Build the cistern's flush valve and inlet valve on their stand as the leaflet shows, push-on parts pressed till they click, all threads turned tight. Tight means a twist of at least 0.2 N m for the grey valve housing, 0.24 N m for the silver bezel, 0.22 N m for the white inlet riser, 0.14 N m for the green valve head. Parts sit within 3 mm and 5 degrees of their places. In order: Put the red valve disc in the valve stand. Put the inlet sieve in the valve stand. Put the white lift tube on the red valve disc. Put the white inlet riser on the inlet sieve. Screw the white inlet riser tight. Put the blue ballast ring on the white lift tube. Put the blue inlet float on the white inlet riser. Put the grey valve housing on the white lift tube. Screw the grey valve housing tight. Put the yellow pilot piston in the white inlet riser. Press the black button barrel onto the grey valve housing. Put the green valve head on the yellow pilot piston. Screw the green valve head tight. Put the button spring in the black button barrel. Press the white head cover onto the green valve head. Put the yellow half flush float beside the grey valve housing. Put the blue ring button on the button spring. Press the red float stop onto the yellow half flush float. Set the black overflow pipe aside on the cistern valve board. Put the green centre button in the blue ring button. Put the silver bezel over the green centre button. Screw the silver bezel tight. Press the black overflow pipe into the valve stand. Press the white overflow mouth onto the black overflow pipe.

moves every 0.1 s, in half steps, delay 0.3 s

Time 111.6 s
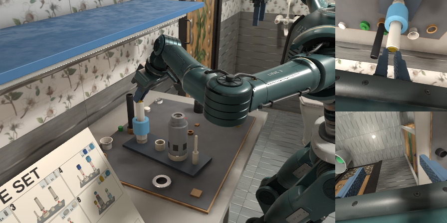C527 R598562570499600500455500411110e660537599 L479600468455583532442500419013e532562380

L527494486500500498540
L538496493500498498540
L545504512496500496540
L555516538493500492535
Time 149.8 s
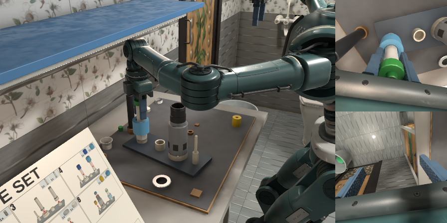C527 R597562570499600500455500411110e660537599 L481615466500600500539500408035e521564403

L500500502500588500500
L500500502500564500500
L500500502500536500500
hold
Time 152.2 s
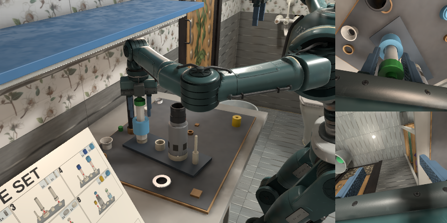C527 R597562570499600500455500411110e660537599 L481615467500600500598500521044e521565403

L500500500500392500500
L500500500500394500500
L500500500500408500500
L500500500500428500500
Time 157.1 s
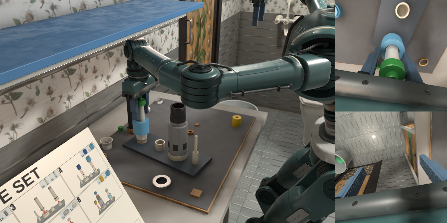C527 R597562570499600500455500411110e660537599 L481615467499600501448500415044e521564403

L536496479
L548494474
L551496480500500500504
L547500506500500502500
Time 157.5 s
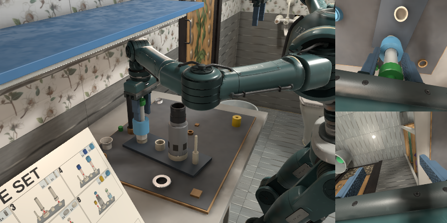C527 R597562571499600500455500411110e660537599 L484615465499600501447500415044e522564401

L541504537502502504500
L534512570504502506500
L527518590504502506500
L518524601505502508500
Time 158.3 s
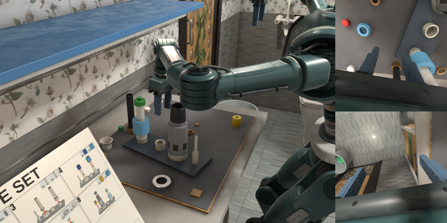C527 R597562570499600500455500411110e660537599 L499619483493600505446500416048e521566405

L486532607509502513500
L486530607509502513500
L486530607509502513500
L486528605509502513500
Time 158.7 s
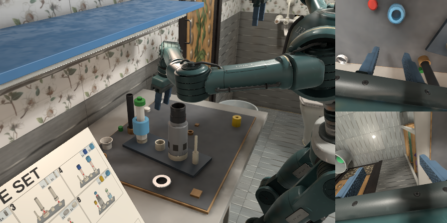C527 R597562570499600501455500411110e660537599 L497625506484598511445500417048e519569423

L486526607509502511500
L486524605509502509500
L488522599507502509500
L488516581505502508500
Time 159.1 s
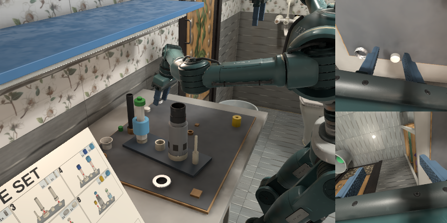C527 R597562570499600501455500411110e660537599 L495631529476596517444500417048e522573443

L490510557
L492504529
hold
hold
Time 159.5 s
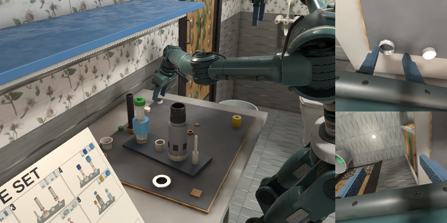C527 R597562571499600500455500411110e660537599 L493635548471594521442501418048e532575464

hold
L500510500500502502500
L502520500
L502522498500500502500
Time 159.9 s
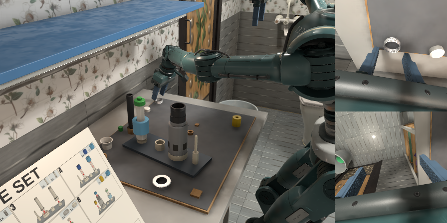C527 R597562570499600500455500411110e660537599 L492636550471593521442501418048e536575469

L500518500
L500512500
hold
hold
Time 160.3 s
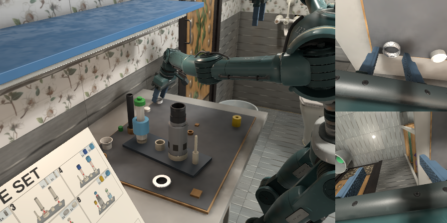C527 R597562570499600500455500411110e660537599 L492639550470593522442500419048e536576469

L500500500500500500484
hold
hold
hold
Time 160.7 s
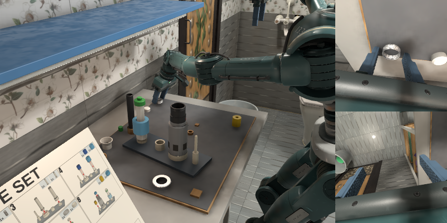C527 R597562570499600500455500411110e660537599 L492640550470593522442500419047e536577469

hold
L500500500500500500496
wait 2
L500484498
L501466492
L506454471
L512452447
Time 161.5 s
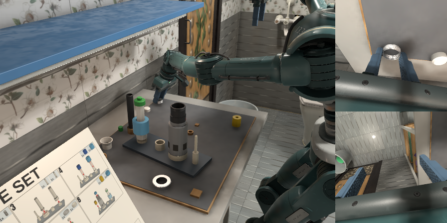C527 R597562570499600500455500411110e660537599 L492640550470593522442500419035e536577469

L516448424
L517446412500500498500
L515446407
L514448403498500496500
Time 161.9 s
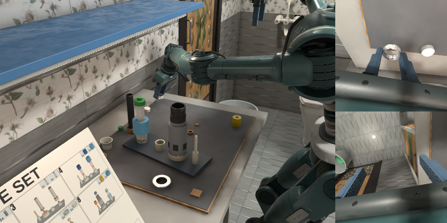C527 R597562571499600500455500411110e660537599 L494632545470593522442500419035e529573460

L514450403
L516452402
L516452400
L516452400
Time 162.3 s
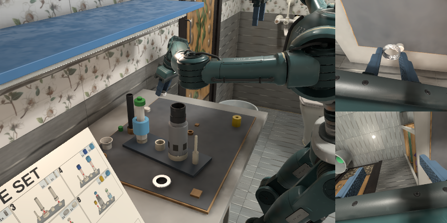C527 R597562570499600500455500411110e660537599 L497620525470593522442501419035e520568438

L516454402
L518456402
L520456402
L520458400
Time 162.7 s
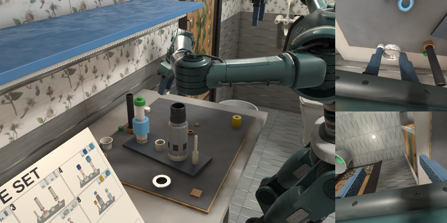C527 R597562570499600500455500411110e660537599 L500610505471593522442500419035e519563417

L520458400
L520462398500500500500
L518466396
L516470396
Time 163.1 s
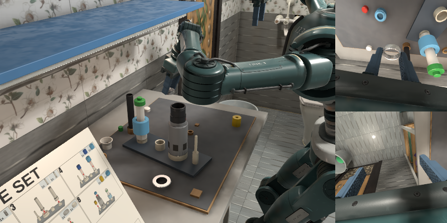C527 R597562570499600500455500411110e660537599 L504601484471593521442500419035e523559397

L514476399500500500500
L511482405
L508492425
L506500449
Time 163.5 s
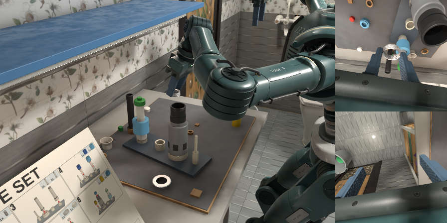C527 R597562570499600500455500411110e660537599 L508593462470593522442500419035e534558377

L502502476
hold
hold
hold
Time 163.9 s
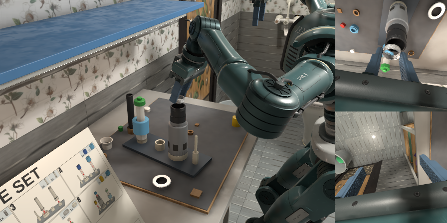C527 R597562570499600500455500411110e660537599 L510591446470593522442500419035e547558364

L498512500
L496520500
L498516500
L500506500
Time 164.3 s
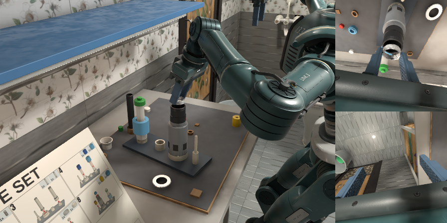C527 R597562570499600500455500411110e660537599 L510591445470593522442500419035e547558363

hold
hold
L500500500500500500510
L500500500500500500509
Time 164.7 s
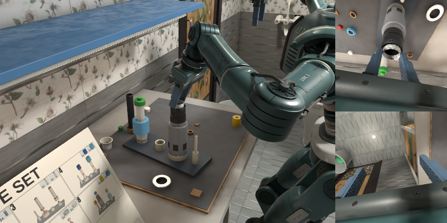C527 R597562570499600500455500411110e660537599 L510594445470593522442500419035e548559363

hold
hold
L496500502
L485498511
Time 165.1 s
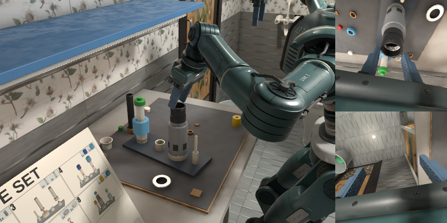C527 R597562570499600500455500411110e660537599 L510594445470593522442500419044e548559363

L470496522
L462496531
L463498539500500502497
L467506559e455496546
L470514577502498504500
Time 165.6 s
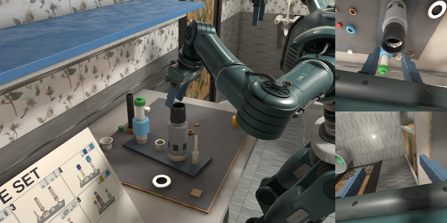C527 R597562570499600500455500411110e660537599 L506594447470593522442500419044e545559365

L471522591504498504500
L471528595504500506500
L469534595504500506500
L469536595504500506500
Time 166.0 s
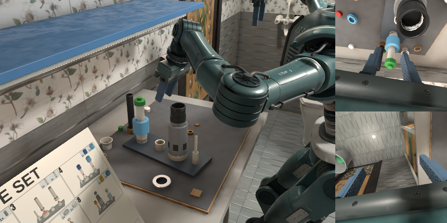C527 R597562570499600501455500411110e660537599 L499595459469592522442500418041e535558376

L469540595504500506500
L471542593505500508500
L471546591505500508500
L473546590505500508500
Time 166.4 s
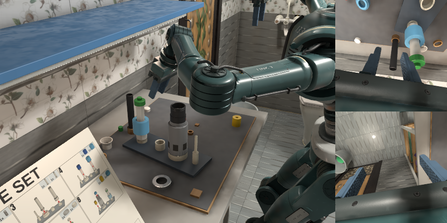C527 R597562570499600500455500411110e660537599 L493602480466591525442501418041e525561393

L475548588504500506500
L475550588506500506500
L477552588504500506500
L481554586504500506500
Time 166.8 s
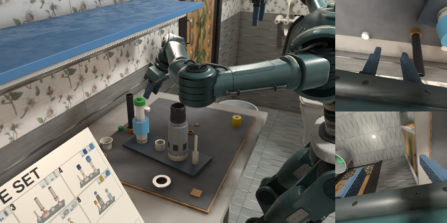C527 R597562570499600501455500411110e660537599 L487611499462588527442500418041e520566410

L482558580504500506500
L483560570
L490554549502500504500
L494542529
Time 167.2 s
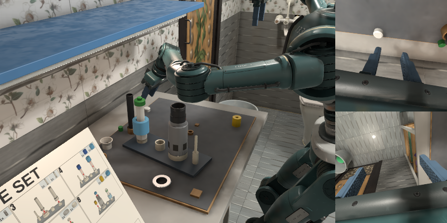C527 R597562570499600501455500411110e660537599 L482622518459586530442501418041e520572428

L497526510
hold
hold
hold
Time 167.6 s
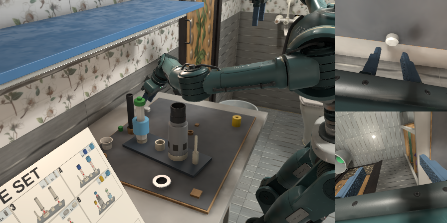C527 R597562571499600500455500411110e660537599 L480633529457585531443500418041e522577440

L500512498500502500500
L502524498
L502530498
L500524500
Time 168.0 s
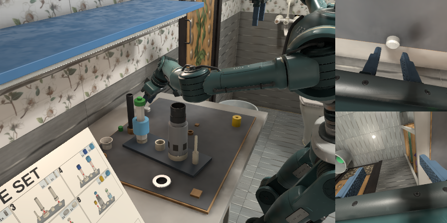C527 R597562570499600500455500411110e660537599 L480634530457585531442501418041e523578440

L500514500
hold
hold
L500500502502500500477
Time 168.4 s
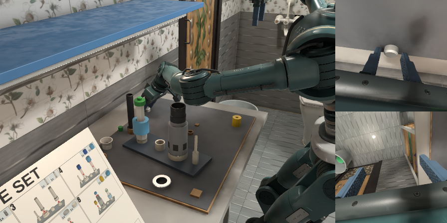C527 R597562570499600500455500411110e660537599 L480640529457585531442500419041e523580440

hold
L500500500500500500500
hold
hold
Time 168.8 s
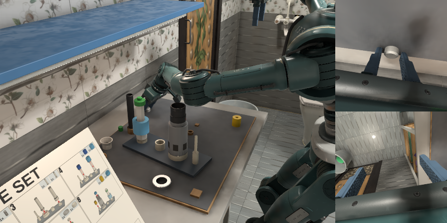C527 R597562570499600500455500411110e660537599 L480640530457584532442501419033e523581440

hold
L500480498
L502460494
L504442476
L507436455
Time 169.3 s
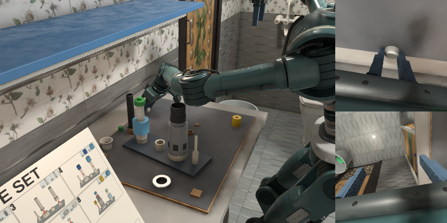C527 R597562570499600500455500411110e660537599 L480640530457584532442501419027e523581440

L509434435
L510434425
L510436419
L512438419
